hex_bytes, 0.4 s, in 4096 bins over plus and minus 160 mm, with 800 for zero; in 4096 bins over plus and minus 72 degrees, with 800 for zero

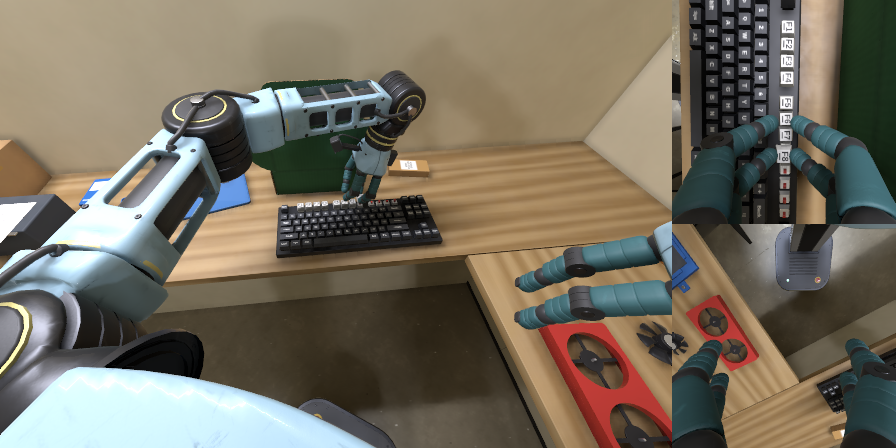R 233 219 69, 0 100 0, -91 0 42, 112, tips 19 -66 131, 19 66 131, -19 66 131, -19 -66 131. L 40 410 434, -30 95 -4, -11 1 99, 10, tips 19 13 131, 19 -13 131, -19 -14 132, -19 13 131. Base. Camera 1474, 0 77 64, 100 0 0

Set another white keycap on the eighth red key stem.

8028057FF8008008000008008008008008008008008008008008008007FE8038047F9809804E9B800800800800800800800800800800800800800800800
